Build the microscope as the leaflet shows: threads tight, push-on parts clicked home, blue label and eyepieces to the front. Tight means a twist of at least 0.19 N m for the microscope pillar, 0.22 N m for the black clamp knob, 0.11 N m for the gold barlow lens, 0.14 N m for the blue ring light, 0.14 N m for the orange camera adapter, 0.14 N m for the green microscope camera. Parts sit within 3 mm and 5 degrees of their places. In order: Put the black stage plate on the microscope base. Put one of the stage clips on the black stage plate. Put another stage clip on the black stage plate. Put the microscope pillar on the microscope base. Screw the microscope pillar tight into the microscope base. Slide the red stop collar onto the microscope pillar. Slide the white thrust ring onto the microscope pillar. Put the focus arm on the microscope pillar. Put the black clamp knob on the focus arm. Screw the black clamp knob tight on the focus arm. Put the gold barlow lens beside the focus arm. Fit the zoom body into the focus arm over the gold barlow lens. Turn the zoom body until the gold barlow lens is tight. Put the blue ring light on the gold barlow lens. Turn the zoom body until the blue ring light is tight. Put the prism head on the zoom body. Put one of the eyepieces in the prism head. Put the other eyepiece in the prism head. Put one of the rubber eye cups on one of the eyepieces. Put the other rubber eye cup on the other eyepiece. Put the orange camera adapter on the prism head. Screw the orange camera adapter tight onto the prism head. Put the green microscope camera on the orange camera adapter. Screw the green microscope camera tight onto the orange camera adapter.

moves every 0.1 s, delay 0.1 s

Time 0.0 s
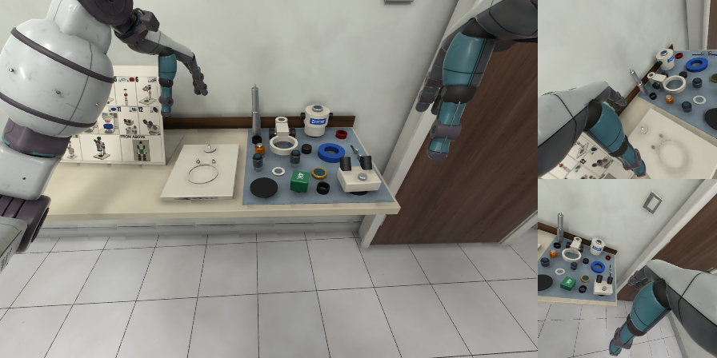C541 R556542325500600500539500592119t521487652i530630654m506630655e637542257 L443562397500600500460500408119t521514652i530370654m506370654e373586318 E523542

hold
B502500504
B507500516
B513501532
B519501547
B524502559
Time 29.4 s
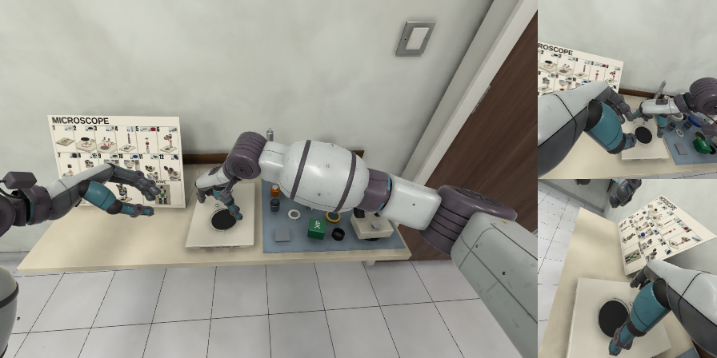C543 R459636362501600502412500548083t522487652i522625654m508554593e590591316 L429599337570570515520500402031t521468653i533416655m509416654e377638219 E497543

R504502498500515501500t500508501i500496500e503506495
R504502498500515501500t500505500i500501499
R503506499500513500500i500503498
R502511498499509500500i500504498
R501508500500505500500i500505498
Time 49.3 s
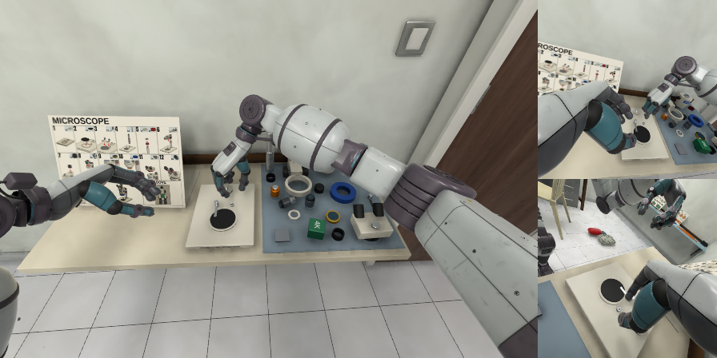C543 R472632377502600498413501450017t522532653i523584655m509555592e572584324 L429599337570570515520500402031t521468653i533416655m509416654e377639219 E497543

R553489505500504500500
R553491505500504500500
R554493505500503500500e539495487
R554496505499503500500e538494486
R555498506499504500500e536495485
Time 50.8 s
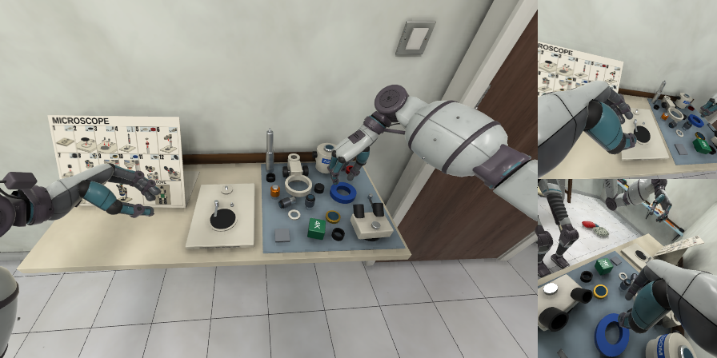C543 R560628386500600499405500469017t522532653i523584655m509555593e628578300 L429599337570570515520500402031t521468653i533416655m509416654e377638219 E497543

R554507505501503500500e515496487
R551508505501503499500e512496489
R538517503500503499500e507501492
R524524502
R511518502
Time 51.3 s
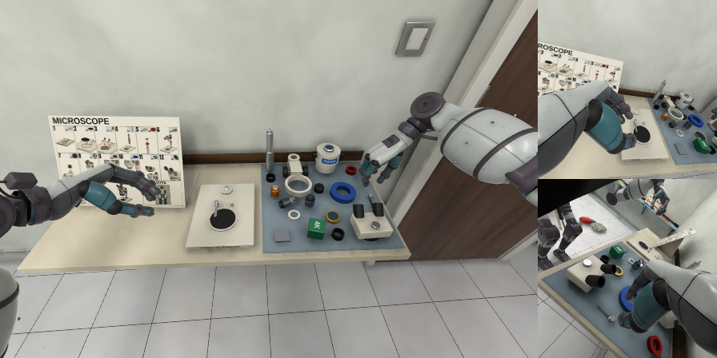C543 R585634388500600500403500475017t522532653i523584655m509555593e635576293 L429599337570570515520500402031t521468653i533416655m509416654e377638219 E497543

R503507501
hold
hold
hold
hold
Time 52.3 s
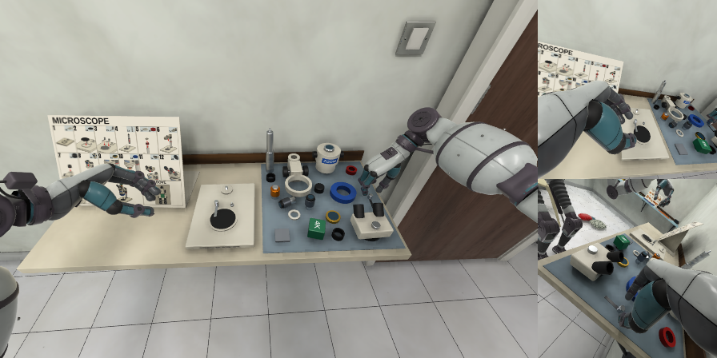C543 R586646389500600500403500477017t522532653i523584655m509555593e633581293 L429599337570570515520500402031t521468653i533416655m509416654e377638219 E497543

R500508500
R500503500
R500502500
hold
hold
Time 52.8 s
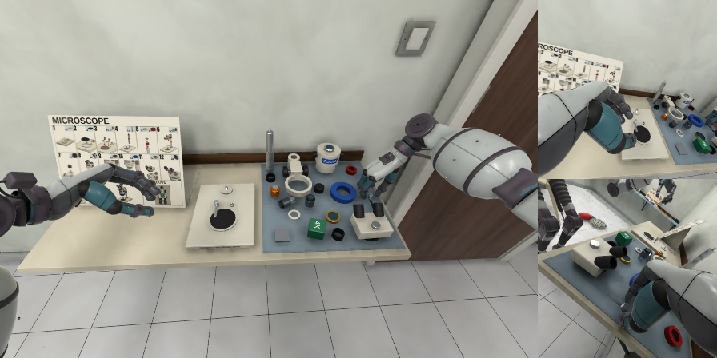C543 R587649389500600500403500477017t522532653i523584655m509555593e632583292 L429599337570570515520500402031t521468653i533416655m509416654e377638219 E497543

hold
Rt500503500i500495500
Rt499505500i500494500
Rt500504500i501494500
Rt500504500i501494500
Rt500504500i501494500
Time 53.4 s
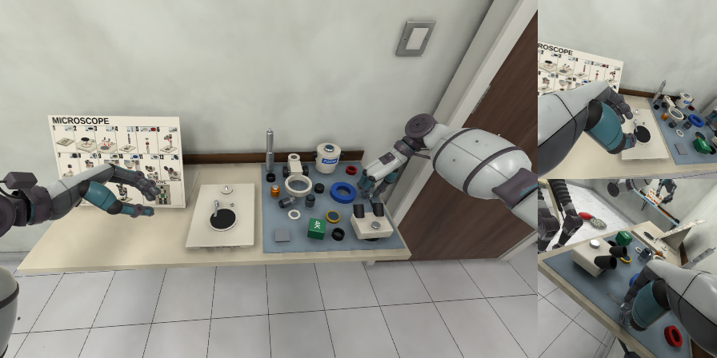C543 R587649389500600500403500477010t521536653i524578655m509555593e632583292 L429599337570570515520500402031t521468653i533416655m509416654e377638219 E497543

Rt500504500i501494500
Rt500504500i501494500
Rt500504500i501494500
Rt500501500i500497499
Rt500505498i500493497m500500498
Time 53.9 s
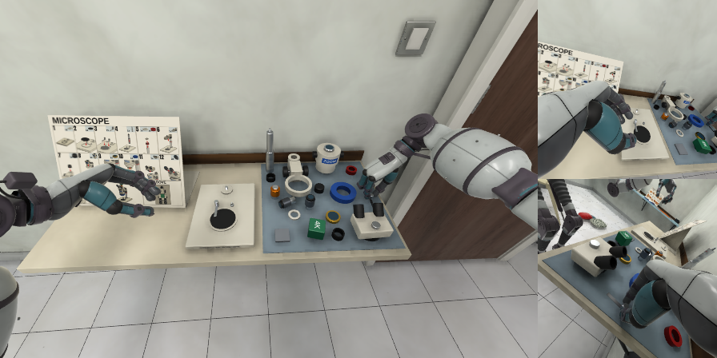C543 R587649389500600500403500477002t522540654i525571656m509555593e632583292 L429599337570570515520500402031t521468653i533416655m509416654e377638219 E497543

Rt501510497i501490496m500499496
Rt501512496i502489496
Rt502512497m500500496
R499499500i502489496m500500496
R500496500m500500496
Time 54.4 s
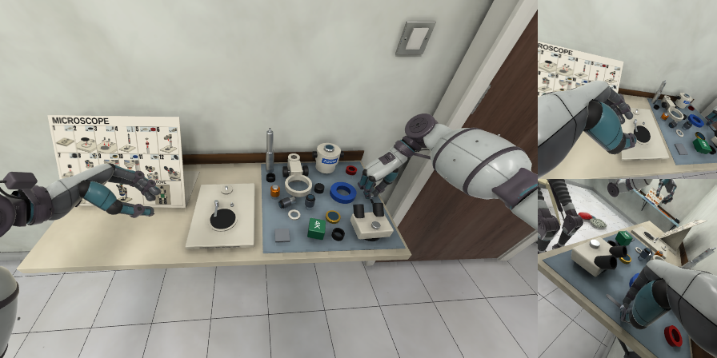C543 R587649389500600500403500477001t521541653i525570655m509554587e632583292 L429599337570570515520500402031t521468653i533416655m509416654e377638219 E497543

R500493500m500500496
R500488500e504492499
R500481500m500500496
R501481500500501500500
R500490499m500501497
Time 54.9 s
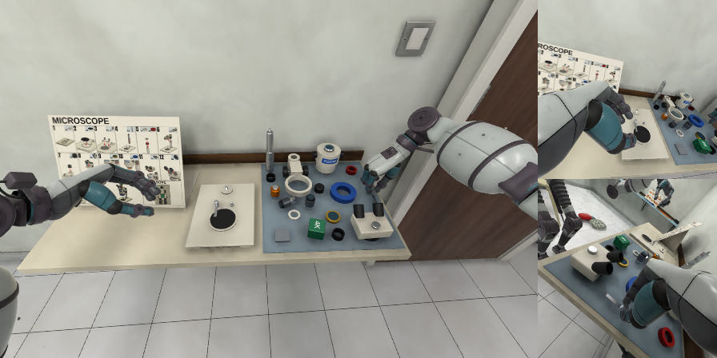C543 R587643389500600500403500477001t521541653i525570655m509554581e634580292 L429599337570570515520500402031t521468653i533416655m509416654e377638219 E497543

R500497500
hold
hold
hold
R498477499
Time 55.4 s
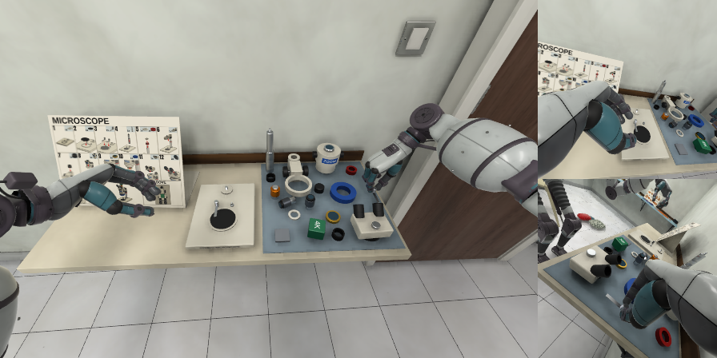C543 R587641389500600500403500477001t521541653i525570655m509555579e634579292 L429599337570570515520500402031t521468653i533416655m509416654e377638219 E497543

R493457499
R477457498500499500500e502486503
R460473495e496493507
R450486496e491500509
R448495496e488504511
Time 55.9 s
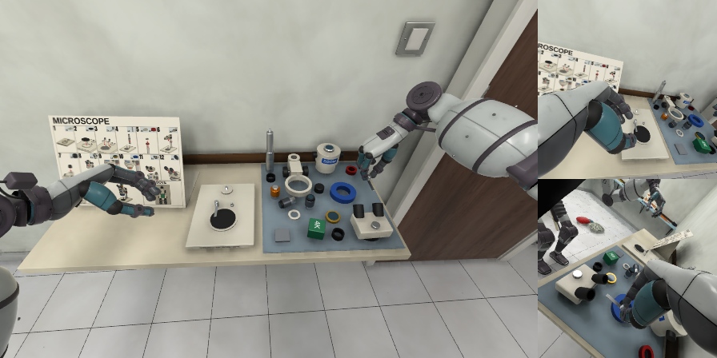C543 R574625387501600500403501477001t521541653i525570655m509555579e635574294 L429600337570570515520500402031t521468653i533416655m509416654e377639219 E497543

R446499495e486506512
R446499494
R446499494
R447500495500499500500
R446500495e479505516
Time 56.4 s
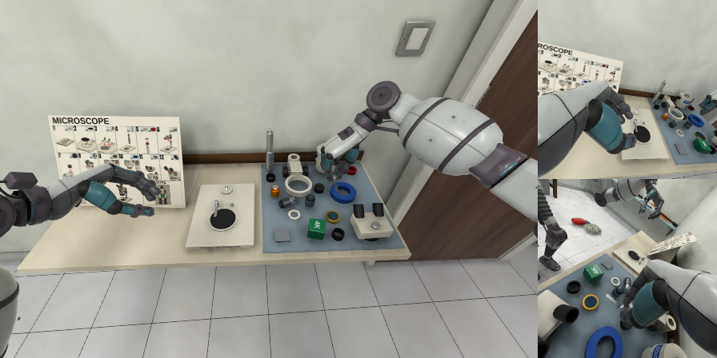C543 R545624384501600500403501477001t521541653i525570655m509555579e627578300 L429599337570570515520500402031t521468653i533416655m509416654e377638219 E497543

R446500495e478503516
R446500495e477504515
R446500494
R446501494
R446500495
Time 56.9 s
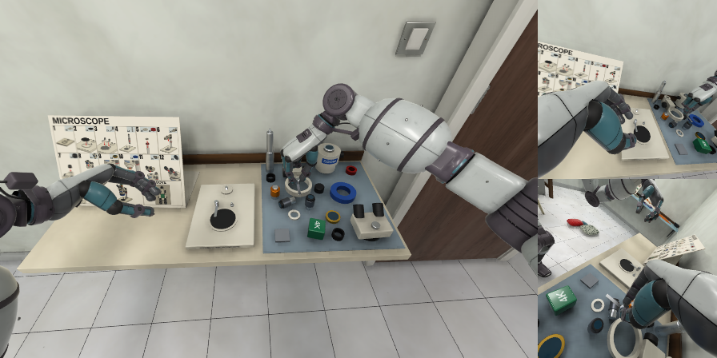C543 R516624381501600500403501476001t521541653i525570655m509555579e614580309 L429600337570570515520500402031t521468653i533416655m509416654e377638219 E497543

R447500495e471502516
R446499494500499500500
R447499494
R446501494
R447504495e465502513
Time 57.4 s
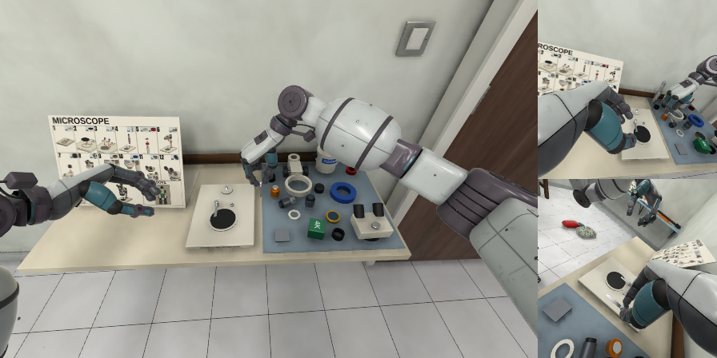C543 R487624378501600499403501475001t521541653i525570655m509555579e596582318 L429600337569570515520500402031t521468653i533416655m509416654e377638219 E497543

R449509495e465502511
R460521496
R473533497
R488535499
R497527500
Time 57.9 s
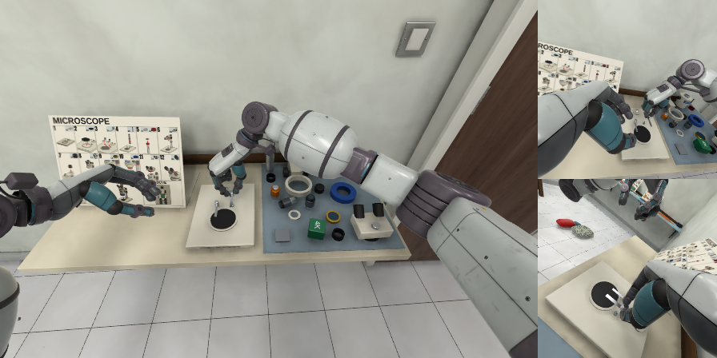C543 R466635376501600499403501475001t521541653i525570655m509555579e579587322 L429600337570570515520500402031t521468653i533416655m509416654e377638219 E497543

R501514500
R500506500
hold
hold
R501500500
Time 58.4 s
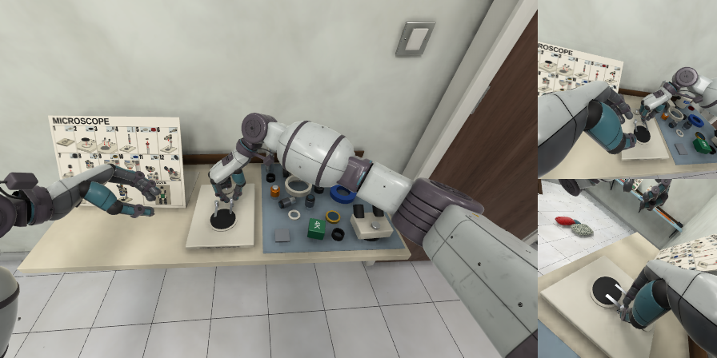C543 R465640376501600499403501475001t521541653i525570655m509555579e578590321 L429600337570570515520500402031t521468653i533416655m509416654e377639219 E497543

hold
hold
hold
R500501500501500500500t503512497i501490497m500501499
R501502500501501500500
R501502500
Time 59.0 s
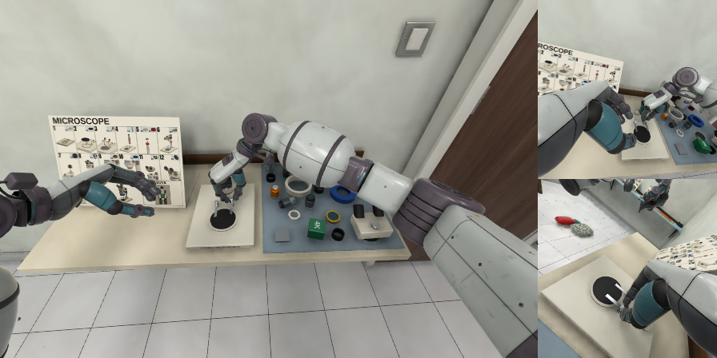C543 R465641376501600500403501475001t521541653i524570655m509556579e578590320 L429600337570570515520500402031t521468653i533416655m509416654e377639219 E497543

R500503500
R500503500
R500503500
R500503500
R500504500
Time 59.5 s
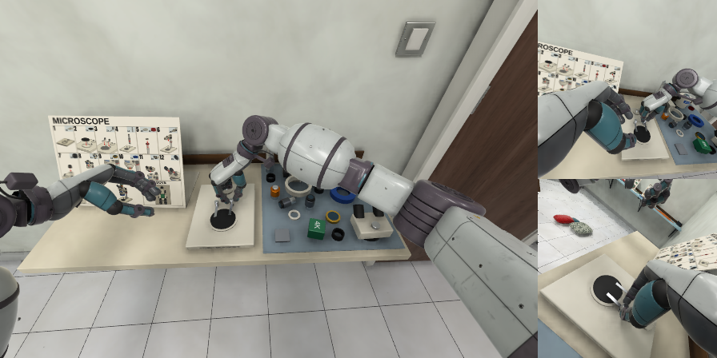C543 R465642376501600500403501476001t522542653i524571655m509556578e578591320 L429600337570570515520500402031t521468653i533416655m509416654e377639219 E497543

hold
hold
hold
R500502500
R500504500
